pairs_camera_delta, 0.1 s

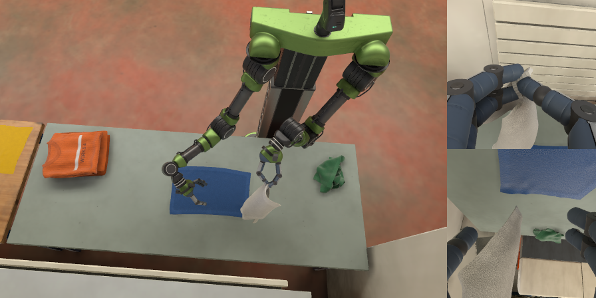R -104 235 1630, 69 34 63, -7 -84 53, 89, tips 0 -54 146, 12 53 147, -12 52 147. L 179 138 1241, -9 99 7, -100 -9 3, 0, tips 0 4 141, 12 -6 144, -12 -6 144. Base. Camera 2599, 2 -40 -91

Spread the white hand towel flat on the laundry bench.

R: position x=+0 y=+0 z=+0 grip=+1 thumb thumb_x=+0 thumb_y=+0 thumb_z=+0 index index_x=+0 index_y=+0 index_z=+0 middle middle_x=+0 middle_y=+0 middle_z=+0 | L: position x=+0 y=+0 z=+0 thumb thumb_x=+0 thumb_y=-15 thumb_z=-8 index index_x=+0 index_y=+14 index_z=-7 middle middle_x=+0 middle_y=+13 middle_z=-6 | base forward=+0 left=+0 turn_left=+0.0
